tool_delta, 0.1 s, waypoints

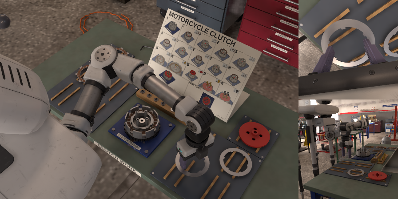R 146 949 553, 1 100 0, 86 -1 51, 65. Base. Camera 1026, 0 76 65, 100 0 0

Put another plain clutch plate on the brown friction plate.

R559484486501501517503 B500500500
